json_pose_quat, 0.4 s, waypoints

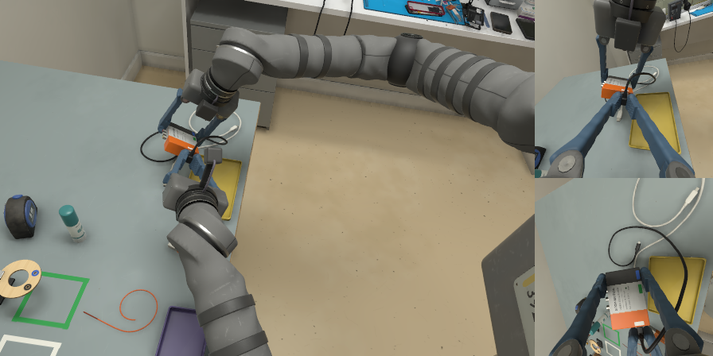R 636 -396 907, 48 -4 -88, -86 -20 -47, 64. L 588 -306 925, 38 -85 -35, -87 -20 -46, 9. Camera 400 174 1500, 4 -64 -77, -97 -20 11
{"right": {"position": [0.636, -0.396, 0.907], "rotation": [0.144, -0.746, 0.617, -0.204], "gripper": 0.064}, "left": {"position": [0.588, -0.306, 0.925], "rotation": [0.179, 0.556, -0.607, 0.539], "gripper": 0.009}}

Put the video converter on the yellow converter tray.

{"right": {"position": [0.637, -0.398, 0.906], "rotation": [0.142, -0.746, 0.616, -0.209], "gripper": 0.052}, "left": {"gripper": 0.000}}
